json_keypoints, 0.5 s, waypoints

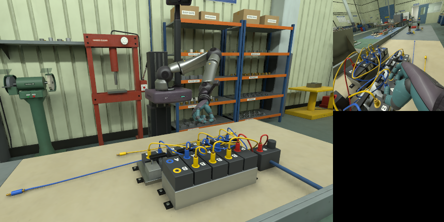R 564 12 953, 70 6 -72, 16 -99 7, 10, tips 17 29 107, 18 65 108, 7 43 74, -10 40 66, -22 39 59. Base. Camera 1193 -436 1212, -90 35 -25, 37 93 -3
{"arm": {"points": [480.9, 4.8, 1039.3, 562.0, 26.9, 952.3, 566.7, -2.7, 954.4], "thumb": [17.3, 28.9, 106.6], "index": [17.5, 64.7, 107.6], "middle": [6.6, 43.4, 73.7], "ring": [-9.9, 40.4, 65.8], "little": [-21.8, 39.0, 59.4]}, "base": [0.0, 0.0, 0.000]}

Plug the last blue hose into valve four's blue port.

{"arm": {"points": [490.6, -72.9, 1061.9, 529.0, -54.8, 948.6, 533.4, -85.0, 949.4], "thumb": [17.3, 29.0, 105.8], "index": [17.5, 65.2, 108.2], "middle": [6.6, 43.0, 73.7], "ring": [-9.9, 40.4, 65.4], "little": [-21.6, 38.8, 59.5]}, "base": [0.0, -0.1, 0.000]}
